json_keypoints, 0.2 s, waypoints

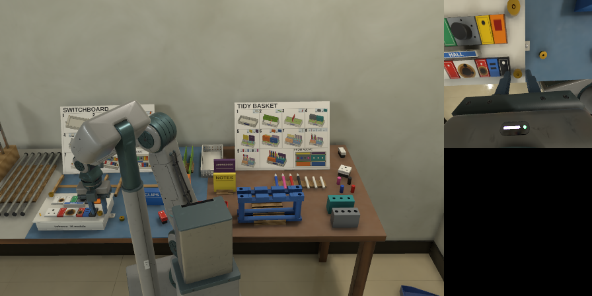R 348 277 76, 0 0 -100, -28 -96 0, 32. Base. Camera -884 161 1064, 81 -24 -54, -30 -95 -2
{"arm": {"points": [347.8, 277.6, 195.6, 355.0, 302.5, 75.5, 340.5, 252.2, 75.6]}, "base": [0.0, 0.0, 0.000]}

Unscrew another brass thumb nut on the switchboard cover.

{"arm": {"points": [348.2, 277.4, 193.9, 367.6, 294.6, 73.8, 328.4, 259.9, 74.0]}, "base": [0.0, 0.0, -0.001]}
